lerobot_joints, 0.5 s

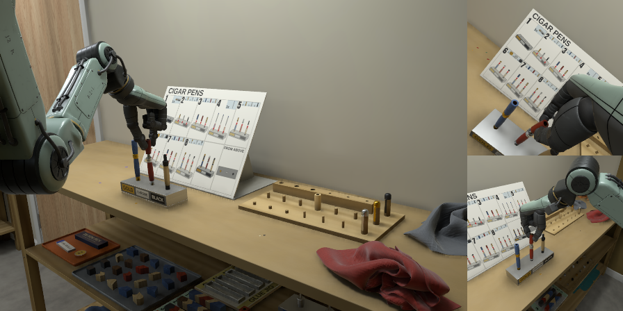R joints -58 9 113 -20 -85 26, 419 430 159, 8 5 -100, 89 44 9, 2, tips 20 41 149, 21 70 150, 8 54 76, -13 52 68. Torso joints 767. Camera 134 -702 414, 41 88 -26, 90 -43 -4
{"j1.pos": -57.5, "j2.pos": 9.1, "j3.pos": 113.3, "j4.pos": -19.9, "j5.pos": -84.6, "j6.pos": 26.5, "grip.pos": 1, "thumb_x.pos": 20.0, "thumb_y.pos": 41.4, "thumb_z.pos": 148.9, "index_x.pos": 21.3, "index_y.pos": 70.2, "index_z.pos": 150.5, "middle_x.pos": 8.1, "middle_y.pos": 53.9, "middle_z.pos": 75.5, "ring_x.pos": -13.3, "ring_y.pos": 52.1, "ring_z.pos": 67.7, "t1.pos": 766.5}

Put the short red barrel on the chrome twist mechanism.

{"j1.pos": -57.5, "j2.pos": 8.5, "j3.pos": 112.7, "j4.pos": -19.9, "j5.pos": -83.3, "j6.pos": 27.0, "grip.pos": 0, "thumb_x.pos": 21.4, "thumb_y.pos": 51.6, "thumb_z.pos": 145.5, "index_x.pos": 23.4, "index_y.pos": 60.3, "index_z.pos": 147.3, "middle_x.pos": 8.1, "middle_y.pos": 53.8, "middle_z.pos": 76.1, "ring_x.pos": -13.3, "ring_y.pos": 51.1, "ring_z.pos": 68.7, "t1.pos": 766.4}
